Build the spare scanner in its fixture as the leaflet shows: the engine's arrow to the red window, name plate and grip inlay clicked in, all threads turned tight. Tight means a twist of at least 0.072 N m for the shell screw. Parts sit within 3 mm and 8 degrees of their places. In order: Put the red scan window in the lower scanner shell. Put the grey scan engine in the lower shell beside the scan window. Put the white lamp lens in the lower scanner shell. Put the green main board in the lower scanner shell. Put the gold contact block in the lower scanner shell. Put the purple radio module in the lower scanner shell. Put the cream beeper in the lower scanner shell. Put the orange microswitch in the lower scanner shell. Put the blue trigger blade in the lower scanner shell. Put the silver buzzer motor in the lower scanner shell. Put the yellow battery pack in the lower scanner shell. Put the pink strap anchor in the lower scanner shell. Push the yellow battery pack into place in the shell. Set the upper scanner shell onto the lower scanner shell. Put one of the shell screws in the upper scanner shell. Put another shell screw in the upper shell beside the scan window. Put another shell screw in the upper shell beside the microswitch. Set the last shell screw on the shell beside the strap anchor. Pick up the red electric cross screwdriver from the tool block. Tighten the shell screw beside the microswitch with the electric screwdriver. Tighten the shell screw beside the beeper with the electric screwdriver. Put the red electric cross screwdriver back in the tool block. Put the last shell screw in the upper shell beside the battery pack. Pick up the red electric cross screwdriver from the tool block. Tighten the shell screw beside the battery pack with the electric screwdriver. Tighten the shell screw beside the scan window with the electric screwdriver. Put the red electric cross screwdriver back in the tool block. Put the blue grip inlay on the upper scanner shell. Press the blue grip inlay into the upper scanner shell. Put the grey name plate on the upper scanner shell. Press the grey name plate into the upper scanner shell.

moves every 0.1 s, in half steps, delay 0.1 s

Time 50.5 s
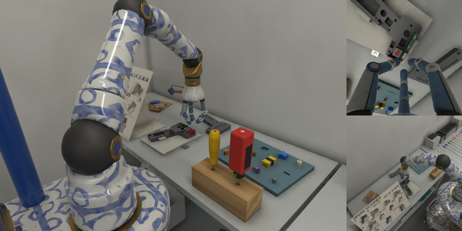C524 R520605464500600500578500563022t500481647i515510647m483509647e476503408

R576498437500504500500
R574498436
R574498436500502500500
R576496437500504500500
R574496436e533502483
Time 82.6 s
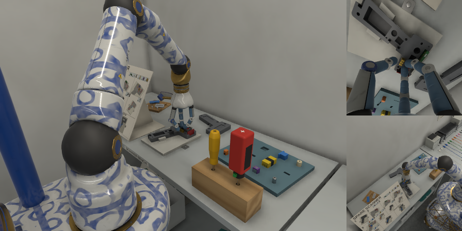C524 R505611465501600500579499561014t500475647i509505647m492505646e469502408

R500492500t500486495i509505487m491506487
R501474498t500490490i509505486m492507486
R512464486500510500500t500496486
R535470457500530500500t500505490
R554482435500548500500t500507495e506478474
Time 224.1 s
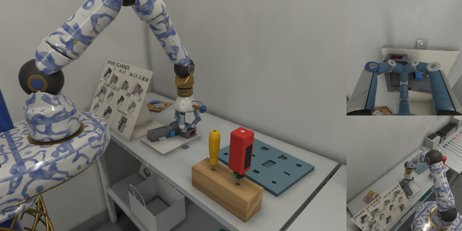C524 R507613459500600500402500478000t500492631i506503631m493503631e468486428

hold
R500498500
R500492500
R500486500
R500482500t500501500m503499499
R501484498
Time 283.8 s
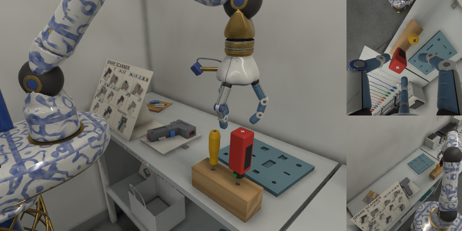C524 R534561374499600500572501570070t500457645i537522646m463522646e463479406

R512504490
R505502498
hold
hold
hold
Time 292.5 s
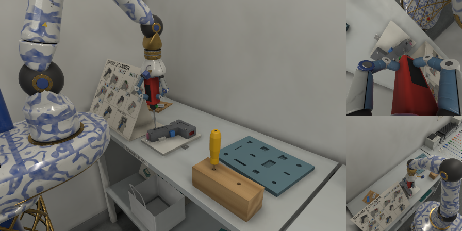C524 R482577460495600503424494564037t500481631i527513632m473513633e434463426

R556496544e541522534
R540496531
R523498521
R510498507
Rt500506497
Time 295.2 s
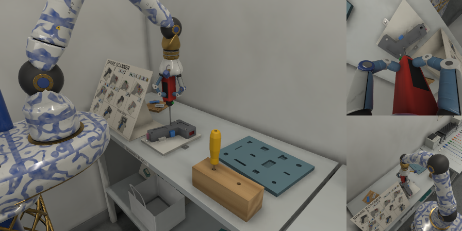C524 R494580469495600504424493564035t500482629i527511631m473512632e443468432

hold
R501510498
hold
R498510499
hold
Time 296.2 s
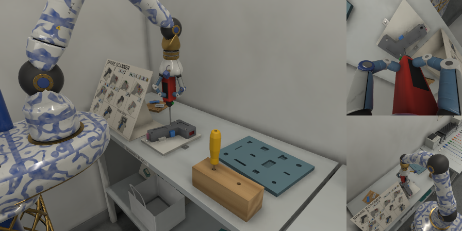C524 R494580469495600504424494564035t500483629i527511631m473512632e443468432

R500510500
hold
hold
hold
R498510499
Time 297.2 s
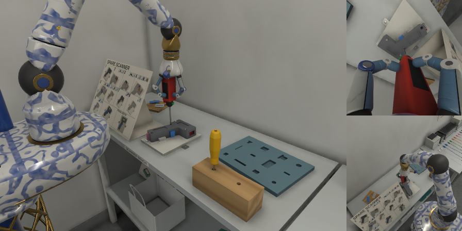C524 R494581469495600504424494564035t500483629i527511631m473512632e443469432

Rt500511494i470491479m530488478
hold
hold
R498500499
R498494499
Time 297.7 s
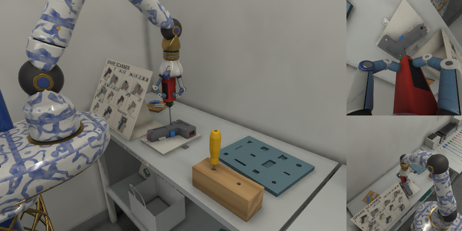C524 R494581469495600504423494564035t500483629i527512631m473512632e443469432

R500492500
hold
Rt500510494i469491477m530488477
hold
R498494499
R498502499
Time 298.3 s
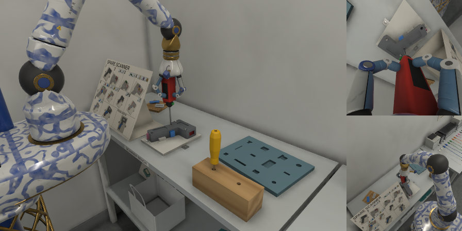C524 R494581469495600503423494564034t500483630i527511632m473512632e443469433

R500508500
Rt500509495
R500508500
hold
R498506499m531489476
R498500499
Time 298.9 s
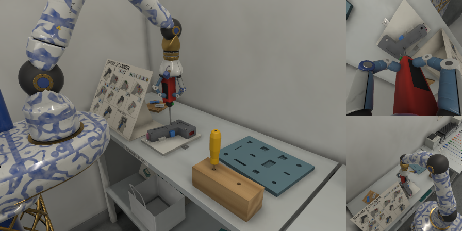C524 R494581469495600504423494564035t500483629i527512632m473512632e443469433

R498494499
hold
R498494499t500509495i468492476m530488476
hold
R500494500
Rt500509496
R500494500500492500500m530487476
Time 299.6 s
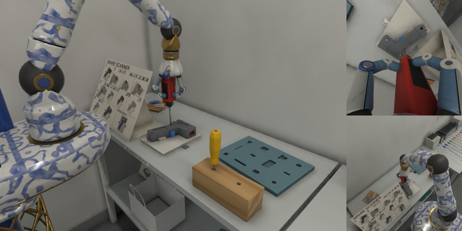C524 R494581469495600503423494564035t500483630i527511632m474513632e443469432

R500492500500484500500
R500480500i468492475m531488475
R504470502502498501500
R516482517504502502500i469492476
R530496533504508502500
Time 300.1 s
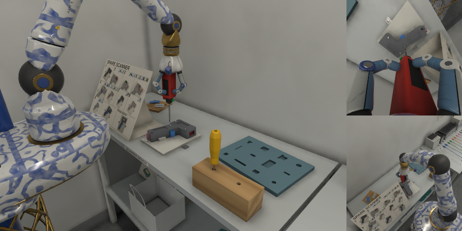C524 R495577471495600504419494558035t500483631i526512632m472511632e443468432

R529504532501516503500
R516504521501520503500
R506500510t500508495
R504498502501504498500
Rm533490475
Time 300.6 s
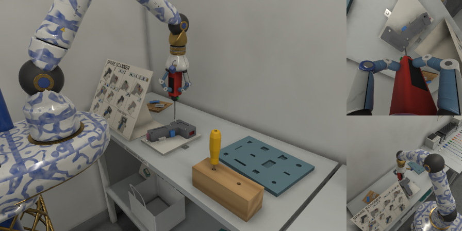C524 R500578476494600505426492567035t500483631i526512632m472511632e447471435

hold
hold
Ri469491475
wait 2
R496500498497500496500
R495504497495500493500
R496506498
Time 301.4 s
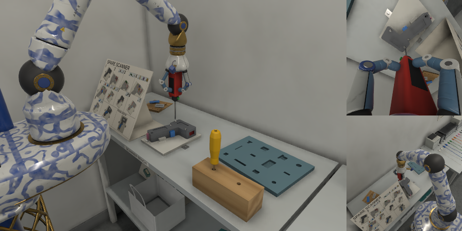C524 R500578476496600504426494567035t500483631i526512632m472511632e446471435

R500508500499500497500
R500512500m533491474
R500514500i468491475m533491475
R500516500
Ri469492478m532492478
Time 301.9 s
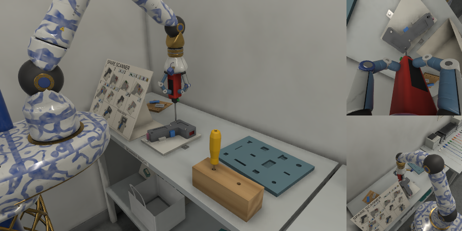C524 R500580476499600503426497567035t500483630i526512631m472511632e446471436

Rt500513490i473487481m529488480
R498514499
hold
Ri472489481
hold
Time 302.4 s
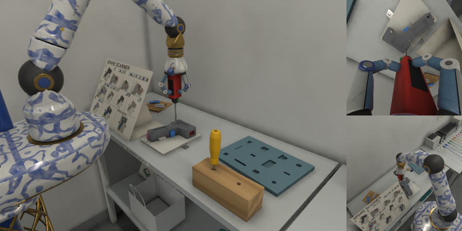C524 R500580476498600503426497567034t500483629i527510631m472511632e446471436

Rt500512491
hold
R500512500
hold
hold
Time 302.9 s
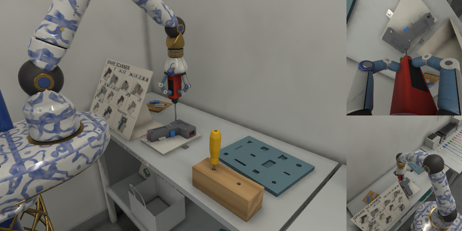C524 R500580476498600503426497567034t500483629i527510631m472511632e446471436

R498512499
hold
hold
hold
hold
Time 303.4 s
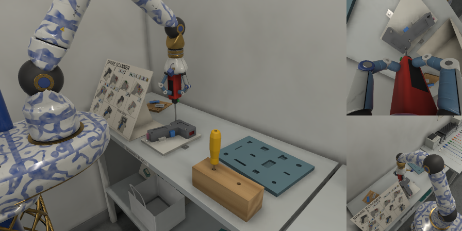C524 R500581476499600503426497567034t500483629i527510631m472511632e446471436

hold
hold
Ri471491481
R500510500
hold
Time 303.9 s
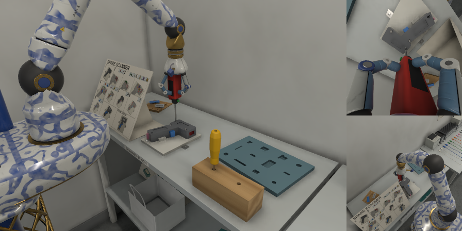C524 R500581476499600503426497567034t500483629i527510631m472510632e446471436

hold
hold
R498510499
hold
R500510500
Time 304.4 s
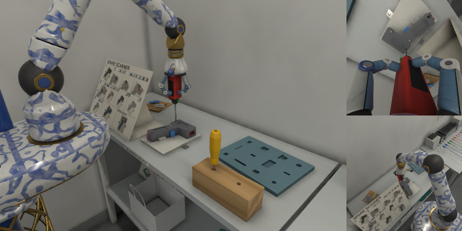C524 R500581476498600503426497567034t500483629i527511631m472510632e446471436

R500510500
hold
hold
hold
hold
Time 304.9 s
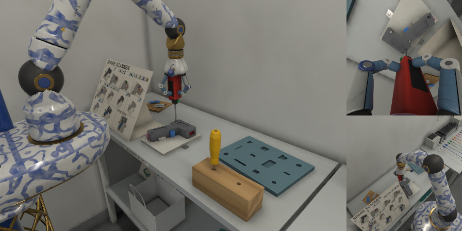C524 R500581476498600503426497567034t500483629i527510631m472510632e446472436

hold
hold
R500510500t500512492i470492480
R498508499
R496502498i467497480m524481480
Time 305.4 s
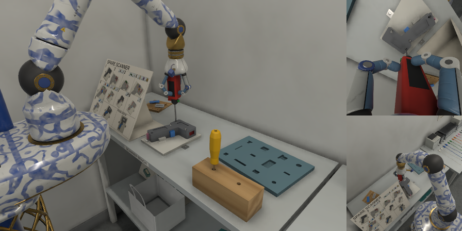C524 R500581476498600503425497567034t500483629i529506630m476516632e446472437

R496496498
R496494498i467500480m523476478
hold
Ri467501480m522475478
hold
R498496499499504502500
R500496500499494502500i466502479m522475477
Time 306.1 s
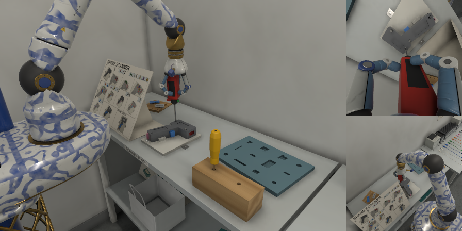C524 R500581476499600503424497565034t500483630i528505631m476517632e446471436

R500496500499484502500
R502496501500478500500i466503479m523475477
R502494501500480500500
R501480498500488500500
R504468493t500511492m528483477
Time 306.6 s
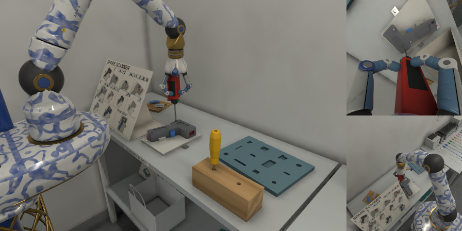C524 R500581476498600503414497552033t500484630i525508631m470508632e447472436

R518466464500500500500t500511491i474490480m532493480
R531476433500498500500m533495479
R539484421503496499500t500507494m534494477
R533494429503500499500t500504498m532496478
R524502452500520500500t500500502i473492479m531498480
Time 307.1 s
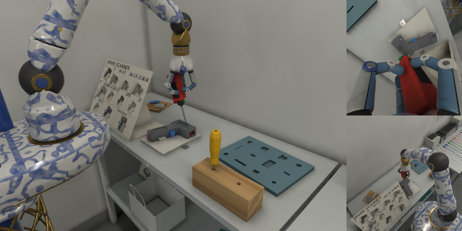C524 R505577464498600503411497546026t500492622i525508632m471502632e447470430

R515500470499538502500t500497505i471494479m529500483
R506500487499528502500t500499502i472495481m528499483
R502500496497510501500
hold
R498498499500500500500
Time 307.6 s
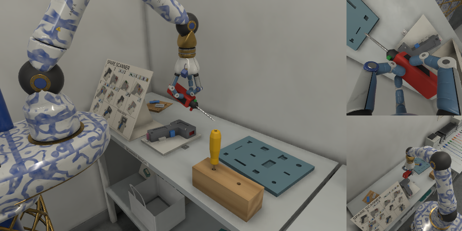C524 R509577457498600502422497562025t500494623i527505632m473500630e448470428

hold
R500496500
hold
hold
hold
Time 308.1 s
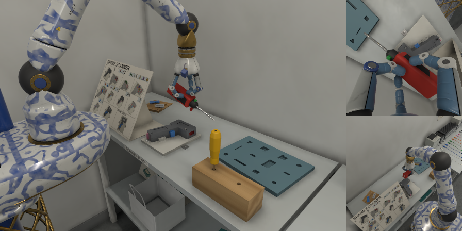C524 R509577457498600502422497562025t500494623i527505632m473500630e448470428

R501498498502502501500
R502498496503504504500
R503500495505508507500
R506500492507512508500
R509500487510516512500
R511500483513520513500
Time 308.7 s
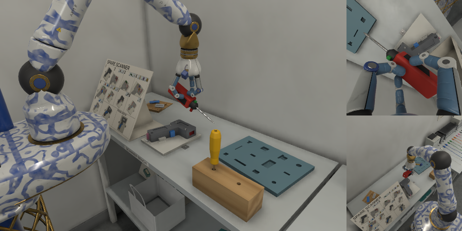C524 R510578456494600506426492567025t500494623i527505632m473500630e450471427

R513502479515524514500
R513502479517524515500
R511502479520526514500e520512479
R513502479521526513500
R513502479521526513500
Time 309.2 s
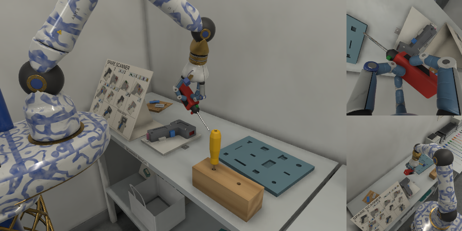C524 R513579451484595525447470579024t500494623i527505632m473500630e457475420

R511502479521526513500
R510502480521526511500
R510502480522526509500
R510504480523526507500
R510504480523526507500
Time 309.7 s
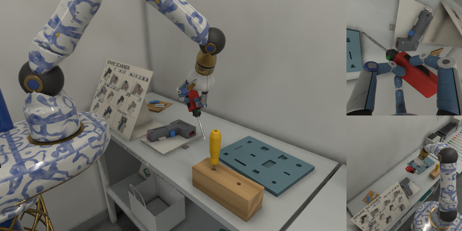C524 R515580446484586548471450581024t500494623i527505632m473500630e461477411

R508502479521526506500
R509502482522526504500
R509504482523526503500
R510504480524526501500
R507502481524526501500
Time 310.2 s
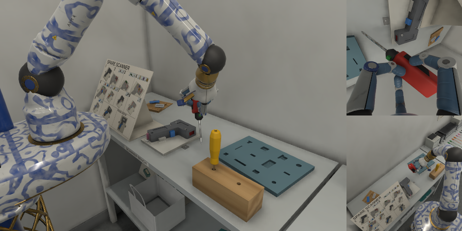C524 R518581443494575566491434574024t500494623i527505631m473500630e462479403

R506502483525526499500
R508502484523526498500
R508504484523526498500
R508504484524528496500
R508504484523528494500
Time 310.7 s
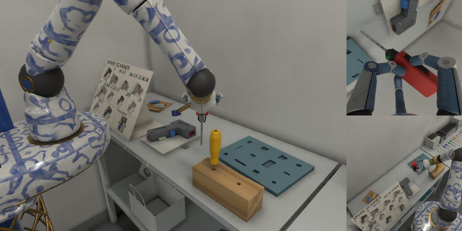C524 R521582439513559580506419558024t500494622i526505631m473499630e463481392

R507502486521524493500
R507502486519522494500
R505502489514518494500
R504502493512514495500
R503500495508510497500
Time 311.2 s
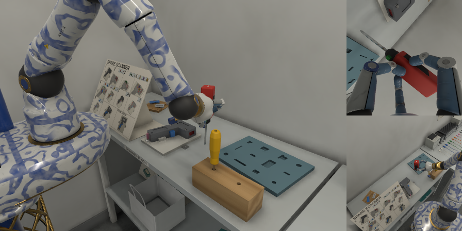C524 R524583435535541584512409539024t500494622i526505631m473499630e463486382

R502498496505506498500
hold
hold
hold
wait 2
R502486496501502498500
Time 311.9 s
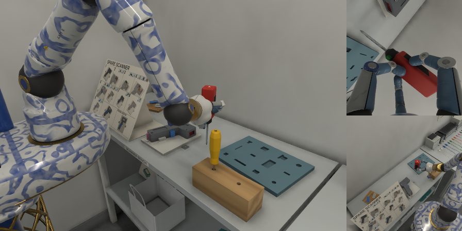C524 R524583435539538584513408536024t500494622i526505631m473499630e463486381

R504470493
R506446487
R511428483503500499500
R513418479504500497500
R515416474
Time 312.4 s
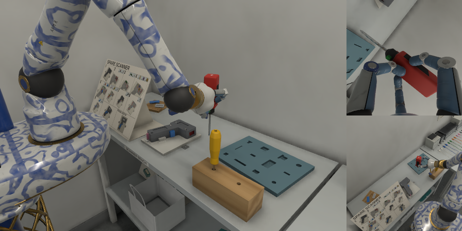C524 R526570432540537584512407535024t500494622i527505631m473499630e457480383

R515424461502500496500
R513438446504502497500
R513458428
R514478418501500498500
R514492413
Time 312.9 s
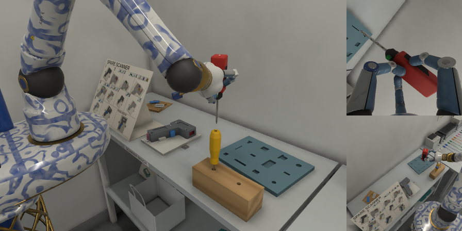C524 R530554417542535584511406533024t500494622i527505631m473499630e449474384

R511500411
R510502413
R511504411
R510504413
R509504415
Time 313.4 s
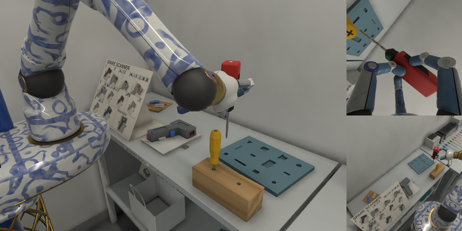C524 R533554393541535584511406533024t500494622i526505631m473499630e452481374

R510502413
R509504415
R508518426501502498500
R507534441
R504546464
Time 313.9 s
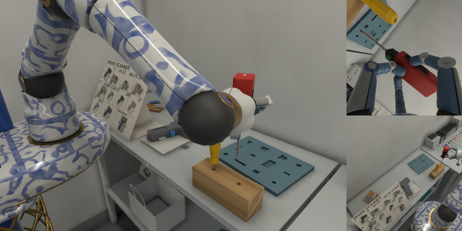C524 R535557371542535584511406533024t500494622i527505631m473499630e455492363

R502550487
R500540500
R500524500
R498512499
hold
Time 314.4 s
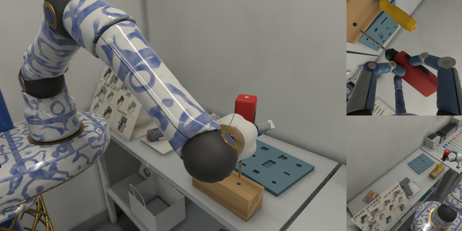C524 R536568368542534584511406533024t500494622i527505631m473499630e458500358

hold
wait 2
R501504503
R500510504501500498500
R500512504
R501512503503498499500
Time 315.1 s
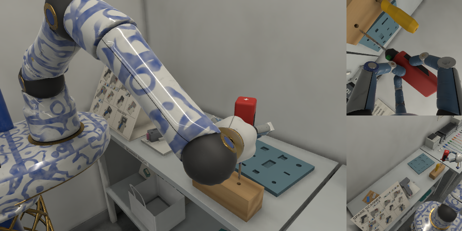C524 R536570368542534584510406533024t500494622i527505631m473499630e459501358

R501514503
R501514503501500498500
R499520502
R498526499
R501516498
